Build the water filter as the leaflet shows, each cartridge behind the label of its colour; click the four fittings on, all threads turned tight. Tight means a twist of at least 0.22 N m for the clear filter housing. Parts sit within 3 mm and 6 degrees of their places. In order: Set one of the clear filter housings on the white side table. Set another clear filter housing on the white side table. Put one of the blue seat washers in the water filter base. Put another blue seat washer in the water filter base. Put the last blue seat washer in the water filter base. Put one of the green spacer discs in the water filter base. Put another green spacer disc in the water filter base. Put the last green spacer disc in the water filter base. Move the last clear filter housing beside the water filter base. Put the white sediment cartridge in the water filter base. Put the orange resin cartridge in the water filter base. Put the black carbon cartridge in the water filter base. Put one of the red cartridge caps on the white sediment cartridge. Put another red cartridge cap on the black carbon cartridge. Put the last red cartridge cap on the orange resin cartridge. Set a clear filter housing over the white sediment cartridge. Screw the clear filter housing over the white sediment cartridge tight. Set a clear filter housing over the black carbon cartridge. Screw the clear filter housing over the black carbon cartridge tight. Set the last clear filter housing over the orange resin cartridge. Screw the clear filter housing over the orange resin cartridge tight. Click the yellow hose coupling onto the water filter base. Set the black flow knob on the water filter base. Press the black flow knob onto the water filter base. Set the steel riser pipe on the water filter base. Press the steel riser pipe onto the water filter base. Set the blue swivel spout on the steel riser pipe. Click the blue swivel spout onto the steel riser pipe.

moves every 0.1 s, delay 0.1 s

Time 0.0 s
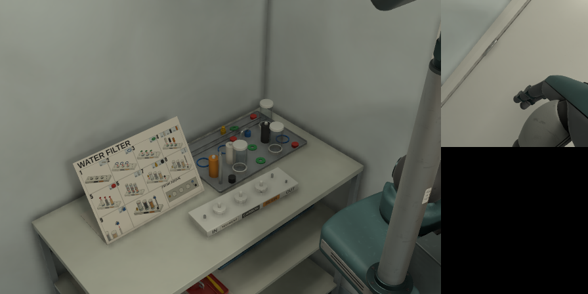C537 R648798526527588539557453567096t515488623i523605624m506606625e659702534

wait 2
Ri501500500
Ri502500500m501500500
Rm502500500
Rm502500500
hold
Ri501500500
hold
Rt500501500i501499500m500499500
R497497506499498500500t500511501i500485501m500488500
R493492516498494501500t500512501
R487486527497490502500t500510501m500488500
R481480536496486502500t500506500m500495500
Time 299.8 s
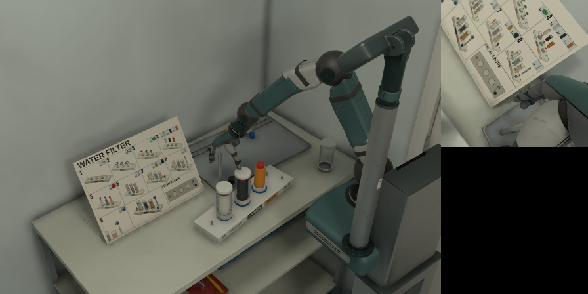C537 R503801620514599491416517551096t523490623i524606624m506607625e578685580

R519504494t491503500
R515504489501499501500t491503500
R512504485501497501500t491503500
R506505481501496501500
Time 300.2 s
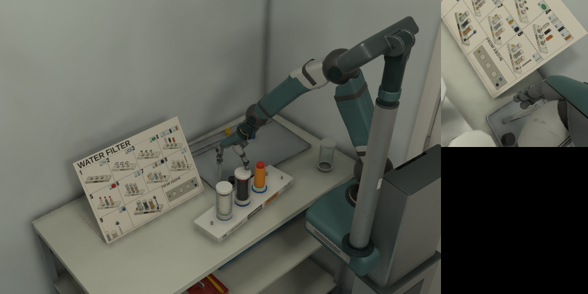C537 R509801618514599491416516551096t517492623i524606624m506607625e582683578

R501505478501495501500
R494505479501494501500
R489505481501494501500t501500500
R485504486500496501500t505500501
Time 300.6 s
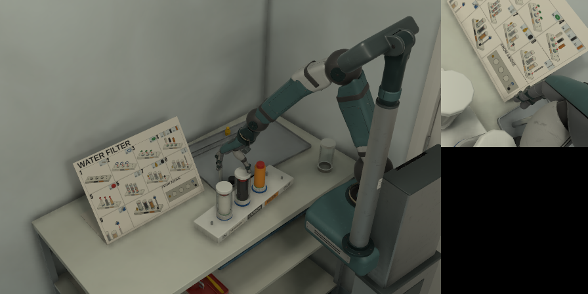C537 R508802610515599493412516545096t507492622i524606624m506607625e583682576

R482503492500497501500t507501501
R481503499t509502501
R482503505t508503501
R486502511501501502500t507504501
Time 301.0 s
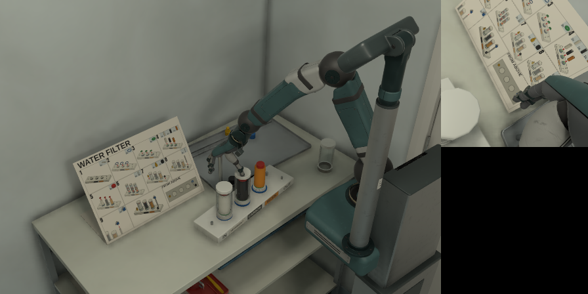C537 R502802608515599493411517542096t512489622i524606624m506607625e579684576

R489503516501503502500t506503501
R495503519500504501500
R501503520500504501500
R507502520501504502500t500505501
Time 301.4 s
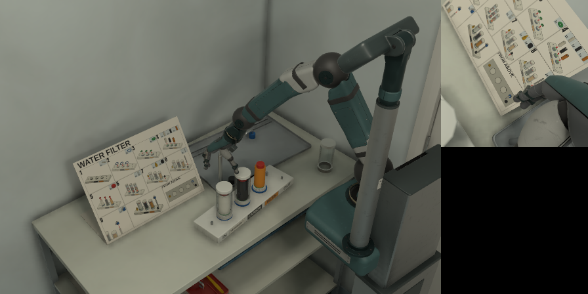C537 R498802614515599492412517545096t520487622i524606624m506607625e576686579

R513502517501504502500t497505501
R517503512501504501500t494505501
R520504507501503501500t493504501
R520504501501502501500t492503501
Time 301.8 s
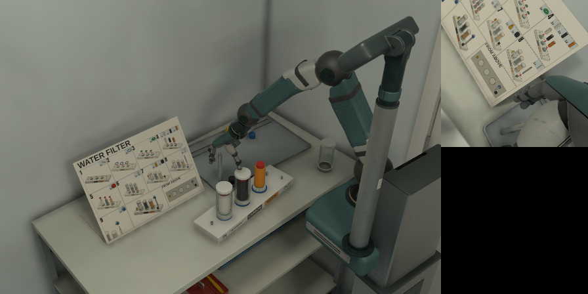C537 R503802620514599491415517551096t522490622i524606624m506607625e577686580

R519504495t491503501
R515504488501499501500t491503500
R511504483501497501500t491504500
R506505480501495501500t492503500
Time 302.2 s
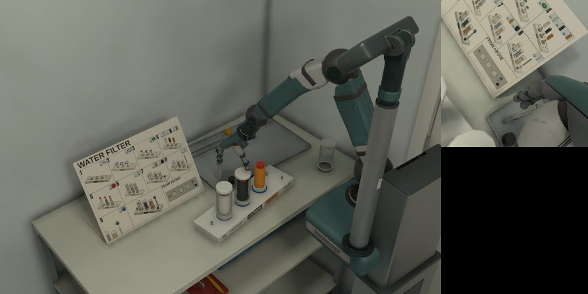C537 R509802617514599491416516551096t517492623i524606624m506607625e582683579

R501505479501495501500t494501500
R495505479501495501500
R489504482501495501500t501500500
R485504487501495501500t505500501
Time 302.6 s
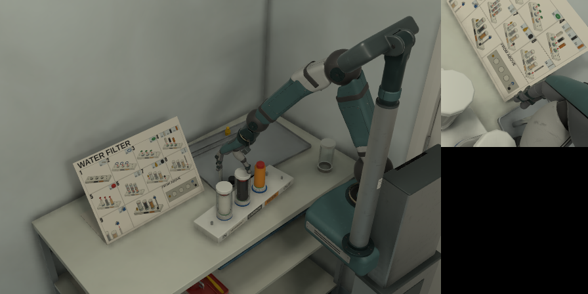C537 R508802610515599492412516545096t506492622i524606624m506607625e583682576

R482503492500497501500t508502501
R481503499t509503502
R482503505t509503501
R486503511501501502500t508504501
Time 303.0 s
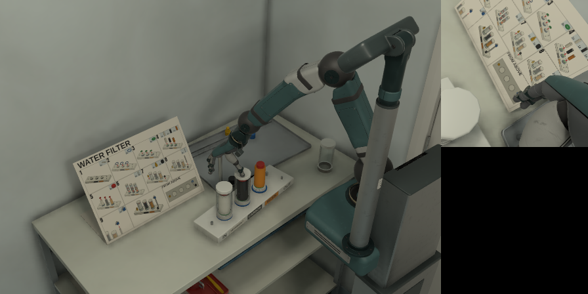C537 R502803608515599493411517542096t511488622i524606624m506607625e579684576

R491502515501502502500t508505502
R497502518501503501500
R501503519500504501500t504506502
R502502513t500507501
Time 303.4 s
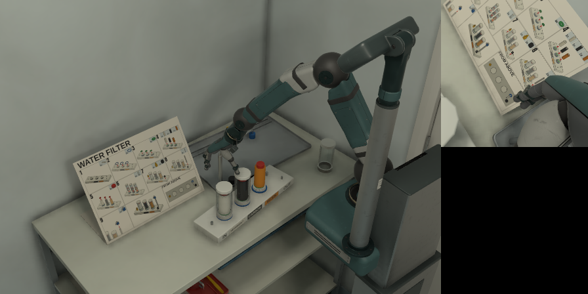C537 R499803614515599493412517545096t521486622i524606624m506607625e576686579

Rt496507501
Rt494506501
Rt494506502
R500503502501500501500t493506502
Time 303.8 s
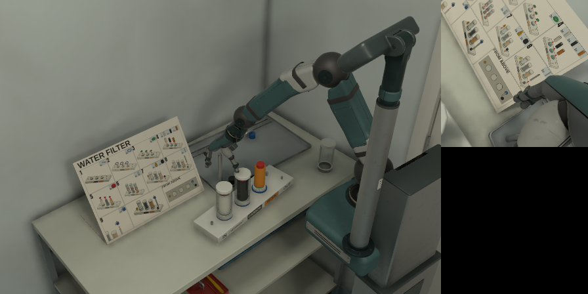C537 R499803616515599492413517547096t521488622i524606624m506607625e575686580

R505503506501501501500t493506502
R511503510501503501500t493506501
R515503510501503501500t492505500
R518503506501503501500
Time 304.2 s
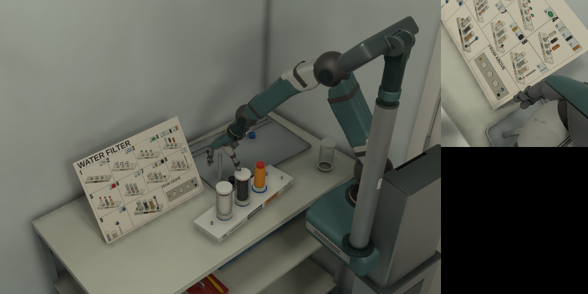C537 R501802619514599492415517549096t518489623i524606624m506607625e576686580

R518503500t493504500
R517504495
R514504490501499501500
R511504486501498501500t495503501
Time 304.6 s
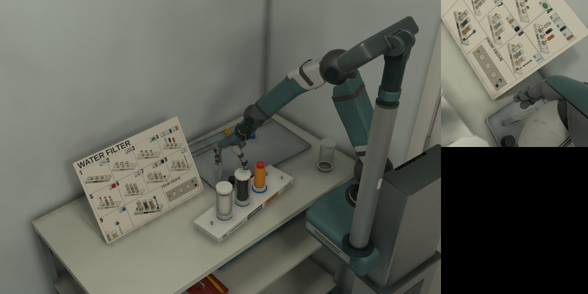C537 R508802619514599491416517551096t515492623i524606624m506607625e580684579

R506504482501496501500
R502505481501495501500
R500505486t500499500
Rt505498500
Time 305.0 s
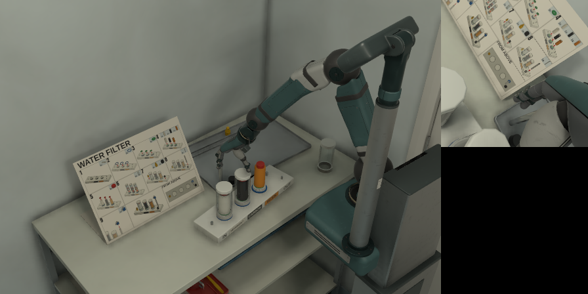C537 R509802613515599492413516547096t506495623i524606624m506607625e582683577

Rt509497500
Rt511498500
Rt513499501
Rt514499501
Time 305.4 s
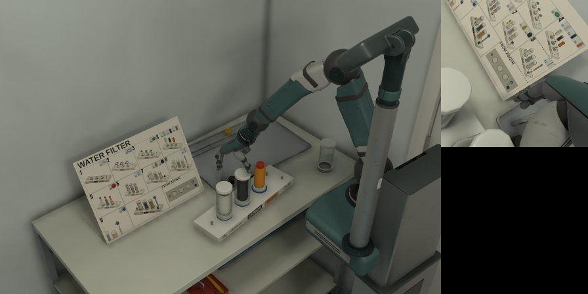C537 R509803612515599493413516547096t507493622i524606624m506607625e582683576

Rt514499501
Rt514500500
Rt513500500
Rt512501500
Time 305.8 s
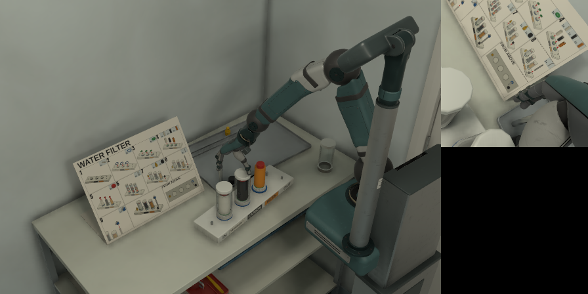C537 R509803612514599493413516546096t515490622i524606624m506607625e582683576

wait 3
Rt507501501
hold
hold
Rt506502500
Rt506503501
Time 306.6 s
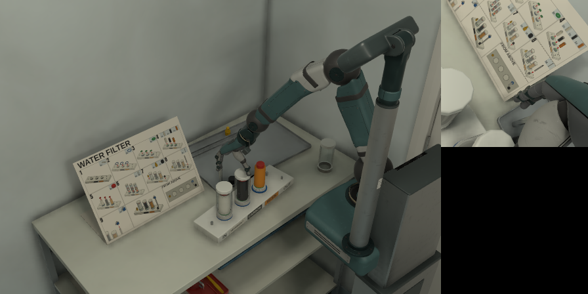C537 R509803611514599493413516546096t517490622i524606624m506607625e582682576

hold
R503501500501500501500t501514504i500492501m500491500
R505496498503497502500t499512502i500488501m500488500
R508493496505495504500t498510502i500487501m500488500
R511493494508492505500t498506500i500495500m500495500
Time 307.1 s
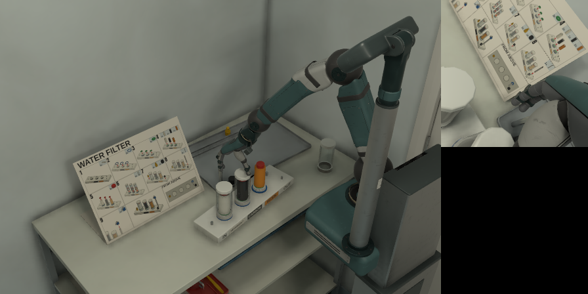C537 R510801611514599495411514544085t517497625i524596625m506597625e584682575

R514495492510489505500t498504500i500496500m500495500
R515497491511488505500m500496500
R513501491509490504500i500499500m500498500
R508508494506494502500t500499500i500499500m500499500
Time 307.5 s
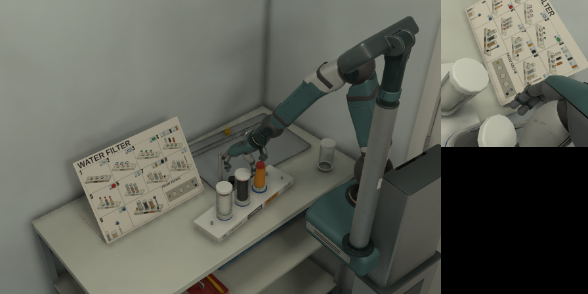C537 R516799608506599511405502531074t515502625i524591625m506591625e591679571

R503512498503497501500t500504500i500498500m500498500
R500509499t501512500i499494500m500494499
Rt500499500i499500500m500499500
Rt500498500i500502500m500501500
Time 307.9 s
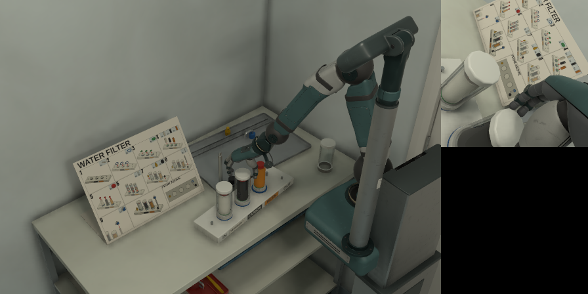C537 R517803607504599515404500527064t515508625i523587625m506588625e590679571

Rt500502500i501496500m500495501
Rt500502499i501496500m500495500
Ri500496500m500495500
Rt500503500i500495500m500495500
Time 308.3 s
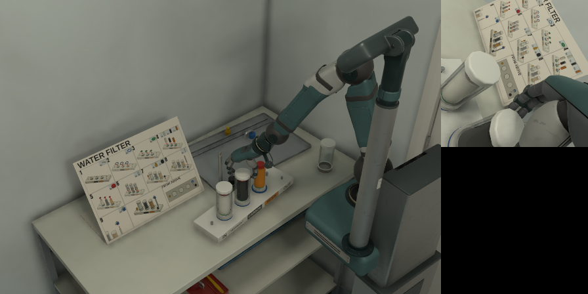C537 R517803607504599515404500527062t515508625i524585626m506584625e590679571

Rt500505500m500495500
Ri500495500m500495500
Rt500504500i500495500m501500500
R501500500t500504500i499500500m500501500
Rt500505500i500498500m500497499
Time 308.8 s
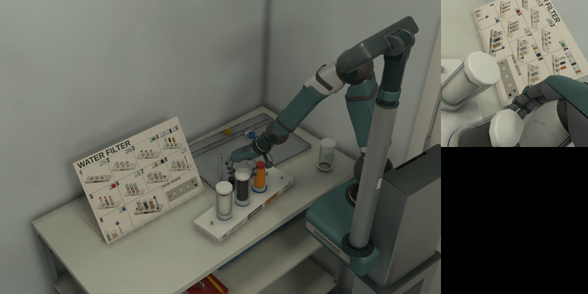C537 R517803607504599515404500527054t515512624i524582626m506582626e590679571

Rt501512499i499494499m500492498
Rt501519497i499489498m500488497
Ri499489499
Rt501519497i499489499m500488498
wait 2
R501500501497505501500
R501500501493510502500
R501500502492513503500
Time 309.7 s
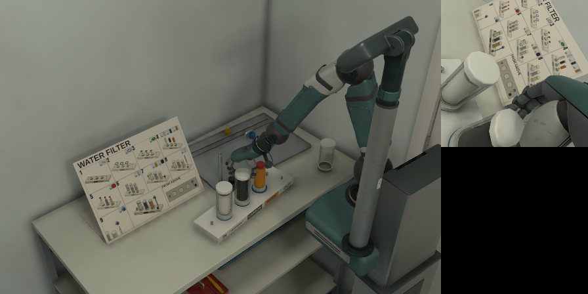C537 R517803607504599513404500529051t515514624i524580625m507580625e590679572

R501500503492513504500
R502500503492514504500t505520497
R502500503492514504500
R502500503492513504500t508520497
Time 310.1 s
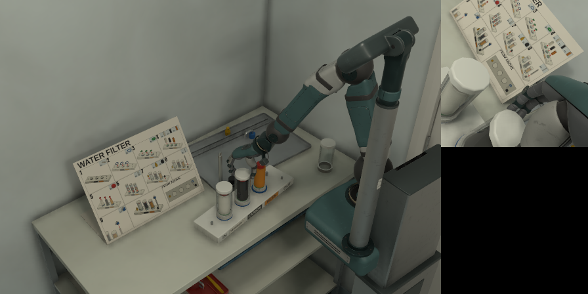C537 R516803607499600501411499547051t511514624i525579625m507580625e590679572

R503500503493512504500
R502500502495508503500
R502500502498504501500t511520497m498487497
hold
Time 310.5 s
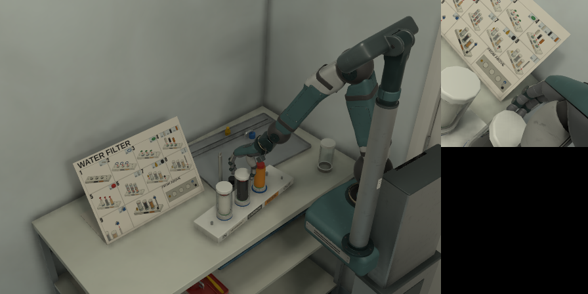C537 R516803607494599492419499559050t510514624i525579625m508581625e590679572

hold
R503500503498504501500t512520497
R503500503496508503500
R503500503495509504500
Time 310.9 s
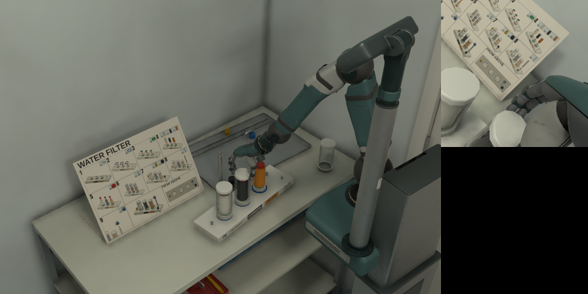C537 R516803607493599491421500561050t511514624i525579625m507581625e590679572

R504500503495509504500t512520497
hold
hold
R503500504499502500500
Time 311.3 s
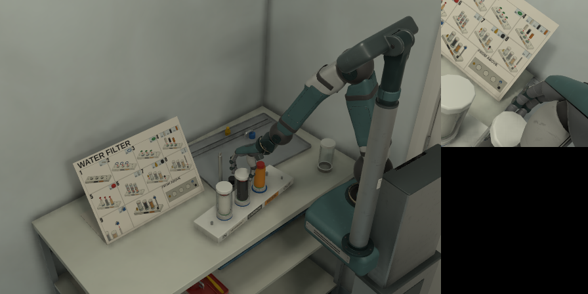C537 R516803606487598487427499568050t512514624i525578625m507581625e590679572

Rt513520497i497491499m498486498
Rt510515498i498493499m498489498
Rt503505500i499498500m499496500
R503500503t499499500i500501500m501501500
Rt499497500i500503500m501503500
Rt500495500i500505500m501505500
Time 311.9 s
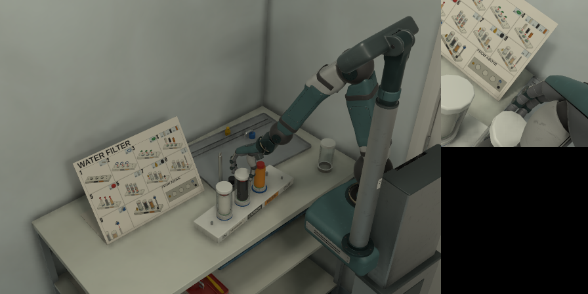C537 R516803607487598486427500569053t512513624i525580626m507583625e590679572

Rt502488500i499512500m500511500
Rt502491500i499511499m499508500
Rt502495500i499506500m499503500
hold
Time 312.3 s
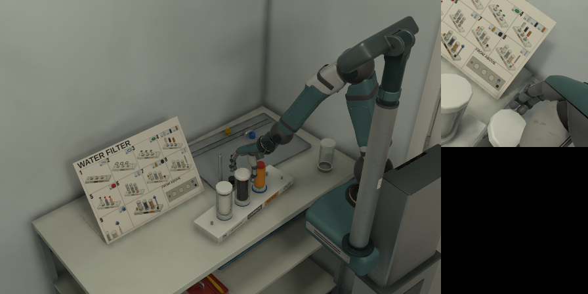C537 R517803607487598486428500569073t514503624i524591625m507592625e590679572

Rt501500500i500499500
hold
Ri500499500
hold
R501499501
R505492505500501500500
R512485510501503500500
R524485521501506499500
